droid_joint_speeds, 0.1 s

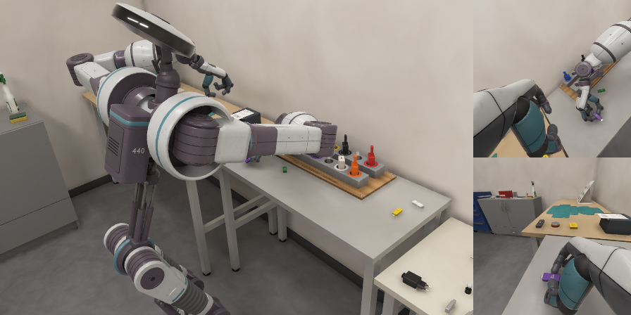R joints 91 7 -99 70 124 -53 -32, 569 259 25, -53 2 -85, 6 100 -1, 4, tips 25 39 133, 27 73 136, 9 55 80. L joints 91 94 -64 132 78 -60 27, 532 396 326, 0 1 -100, -97 26 0, 15, tips 24 -33 133, 26 -82 135, 9 -55 92. Torso joints 497. Base. Camera -432 -1093 1008, 49 72 -50, 79 -61 -9

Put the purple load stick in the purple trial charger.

[0.68, 0.37, -0.57, 0.83, -1.04, 0.96, 1.16, 1.00, 0.000, 0.000, 0.000, 0.000, 0.000, 0.000, 0.000, -0.003, 0.010, -0.01, 0.02, -0.01, -0.02, 0.02, 0.03, -0.03, 0.87, 0.000, 0.000, 0.000, 0.000, 0.000, 0.000, 0.000, 0.000, 0.000, -0.001, 0.000, 0.000, 0.00]
